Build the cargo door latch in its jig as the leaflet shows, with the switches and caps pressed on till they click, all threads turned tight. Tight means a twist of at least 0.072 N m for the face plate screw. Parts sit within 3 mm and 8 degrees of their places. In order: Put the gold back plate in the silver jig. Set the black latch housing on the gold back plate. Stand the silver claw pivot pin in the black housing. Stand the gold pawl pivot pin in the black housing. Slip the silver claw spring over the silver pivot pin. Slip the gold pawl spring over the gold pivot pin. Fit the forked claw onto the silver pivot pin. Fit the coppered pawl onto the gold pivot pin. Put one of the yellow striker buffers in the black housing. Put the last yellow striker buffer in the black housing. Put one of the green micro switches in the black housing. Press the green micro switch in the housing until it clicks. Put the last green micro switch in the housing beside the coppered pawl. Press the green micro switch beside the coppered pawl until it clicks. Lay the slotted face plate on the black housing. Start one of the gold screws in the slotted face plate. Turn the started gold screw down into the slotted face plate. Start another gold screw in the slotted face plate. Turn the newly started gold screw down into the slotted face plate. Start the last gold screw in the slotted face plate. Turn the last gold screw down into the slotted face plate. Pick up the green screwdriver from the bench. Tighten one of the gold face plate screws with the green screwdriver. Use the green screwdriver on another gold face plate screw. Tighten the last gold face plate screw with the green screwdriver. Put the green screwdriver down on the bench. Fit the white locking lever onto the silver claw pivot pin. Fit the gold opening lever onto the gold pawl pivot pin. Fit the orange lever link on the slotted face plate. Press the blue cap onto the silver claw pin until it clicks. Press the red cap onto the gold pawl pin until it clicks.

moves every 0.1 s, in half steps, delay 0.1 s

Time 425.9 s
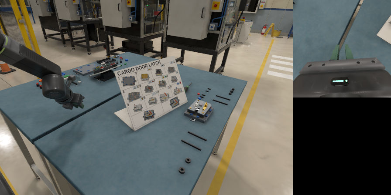C531 R418623430506579562599500490018e385496357

R577510587
R579502585
R581496584
R583496584
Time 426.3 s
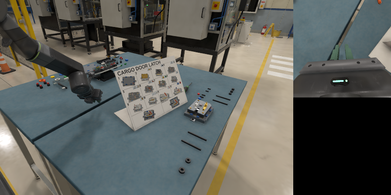C531 R434625447505578563600500492018e392503366

R583498584
R581498584
R581496586
R581496586
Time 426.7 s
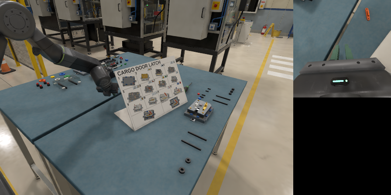C531 R454625469505578562600500492018e403518380

R581496584
R583496584
R583496584
R578498579
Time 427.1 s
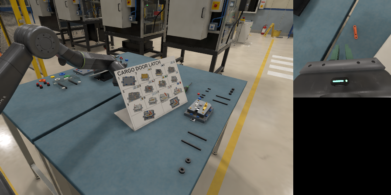C531 R472625488505578562600500492018e412537390

R566496570
R552500554
R532510534
R514512516
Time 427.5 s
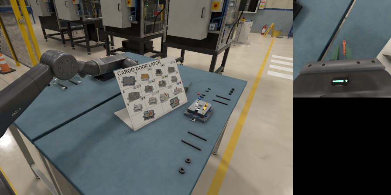C531 R483626500505578562600500492018e418554396

R504504504
R500498498
hold
hold
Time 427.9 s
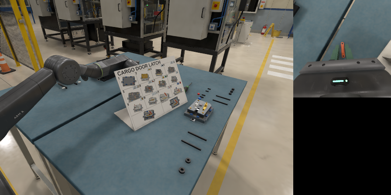C531 R485627501505578563600500491018e419560398

hold
hold
R498496498
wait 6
R498516500500498500500
R500532502
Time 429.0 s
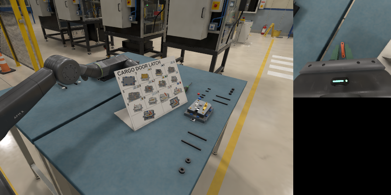C531 R484627501505578563600500492018e419560398

R502534502
R500524500
R498514498
hold
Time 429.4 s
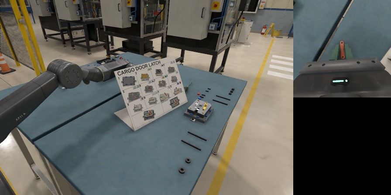C531 R485634502505578563600500492018e420565399

hold
R498496498500500500482
hold
hold
hold
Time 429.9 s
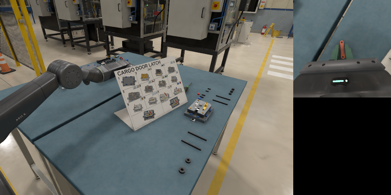C531 R485634502505578563600500492016e420565399

hold
hold
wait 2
R495472493
R486448484
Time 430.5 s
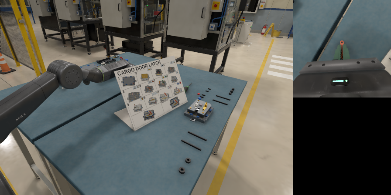C531 R484633502505578563600500492005e420563398

R464450462
R445470439
R428484425
R419494416
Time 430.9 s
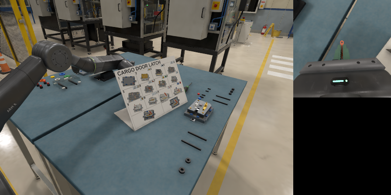C531 R476625492505577563600500492005e415545393

R413498412
R414498410
R414500408
R414500410
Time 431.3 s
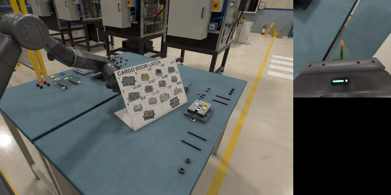C531 R457625473505577563600500492005e406523383

R414500410
R412500409
R414500410
R413500412
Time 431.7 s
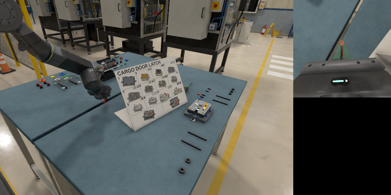C531 R439625453505578563600500492005e397508372

R413498412
R416496410498500502500
R422484407494502501500
R428470405490506503500
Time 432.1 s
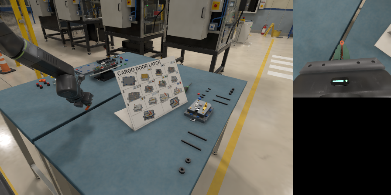C531 R420624432506578562600500491005e388498360

R445458413488510503500
R468452432486512502500
R482450446484514502500
R490438447479516504500
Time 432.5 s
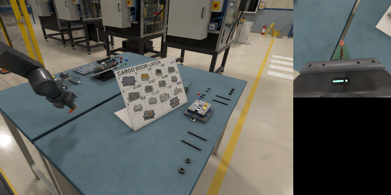C531 R410615415508584554599500484005e375489344

R498414443475522507500
R511398439469526509500
R519390442467528510500
R522388448466528512500
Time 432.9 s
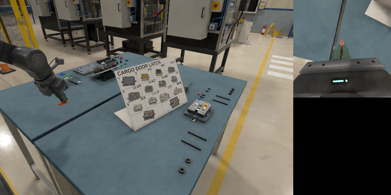C531 R411596402511593534595501467005e366483323

R522388450468528514500
R522394452470526515500
R517404456472524515500
R512420465476520513500
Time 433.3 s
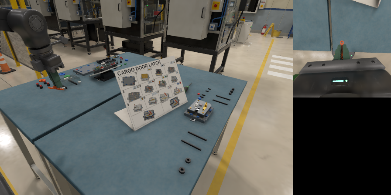C531 R415570389505600508585500447005e363483313

R509442477485514510500
R506466487491508507500
R503486494
hold
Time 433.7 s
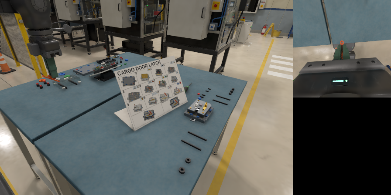C531 R417561386500600500581500441005e363483313

hold
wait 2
R500500502
hold
hold
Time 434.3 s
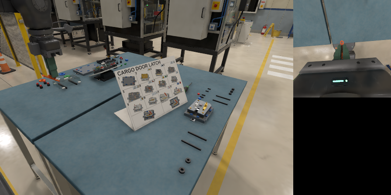C531 R417561386500600500581500441005e363483314

R500500500
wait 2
B499499501
B498497503
B496493507
B494488511
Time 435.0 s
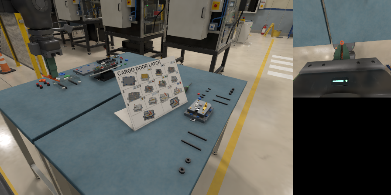C531 R417562386500600500581500441005e363483313

B492484516
B490480520
B488476523
B487472527
